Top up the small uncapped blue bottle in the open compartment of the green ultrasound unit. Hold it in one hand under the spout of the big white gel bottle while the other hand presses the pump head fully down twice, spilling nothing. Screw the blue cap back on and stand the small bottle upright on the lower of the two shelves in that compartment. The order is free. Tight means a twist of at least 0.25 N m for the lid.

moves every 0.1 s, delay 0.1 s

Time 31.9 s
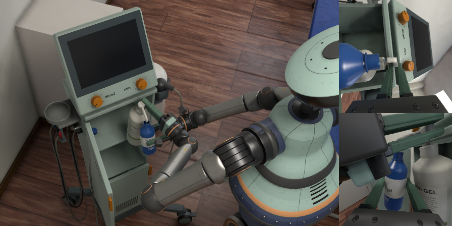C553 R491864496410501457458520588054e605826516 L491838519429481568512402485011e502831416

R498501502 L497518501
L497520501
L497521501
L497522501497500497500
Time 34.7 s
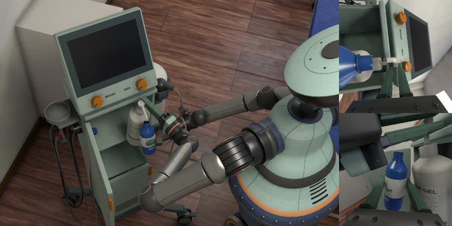C553 R491864495410501457458520588054e605826517 L490836518429482568511402486011e502830416

R499500501 L498514501
L498516502499500499500
R499501501 L498518502
R499501502 L498520502
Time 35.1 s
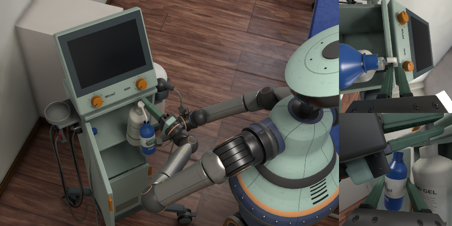C553 R491864495410501457458520588054e605826516 L490838519429481568512402485011e502831416

L498522501498500498500
L498522501
L498523501
hold
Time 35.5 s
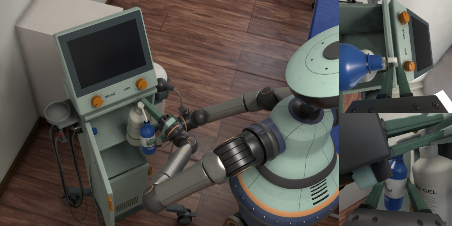C553 R491864496410501457458520588054e605826516 L490838519429480568513402484011e503832417

L498523501496501496500
hold
hold
hold
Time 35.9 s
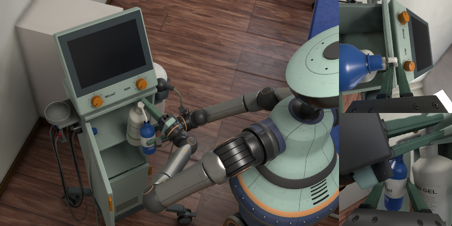C553 R491864496410501457458520588054e605826516 L490838519429479568513402484011e503832417

hold
hold
hold
hold
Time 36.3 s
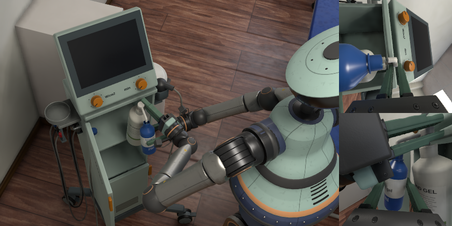C553 R491864496410501457458520588054e605826516 L490838519429479568513402484011e503832417

L498521501
L498519501
R498501501 L499515500
R499500500 L500509499497500497500
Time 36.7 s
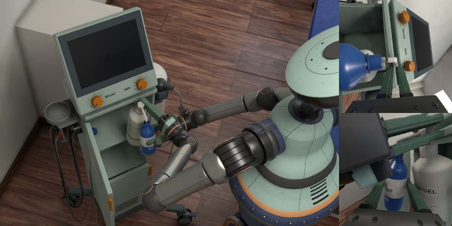C553 R491865496410501457458520588054e605826516 L490838519429481568512402485011e503832416

R500500499 L500503498498500498500
R500500499 L500500498499501499500e496494498
R500500499 L500498498
R500500498 L500496499
